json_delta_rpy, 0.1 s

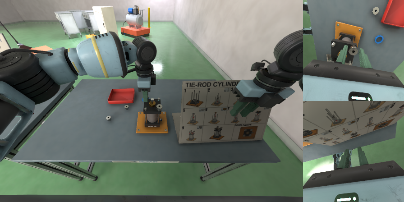R 417 -309 220, 0 1 -100, -7 -100 -1, 26. L 550 29 176, 0 0 -100, 100 -1 0, 35. Base. Head 0 45. Camera 191 0 503, 71 0 -71, 0 -100 0

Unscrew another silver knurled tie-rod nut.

{"left": {"position": {"x": 0.1, "y": -1.0, "z": -0.4}, "rotation": {"roll": -0.1, "pitch": -0.1, "yaw": -12.2}}}
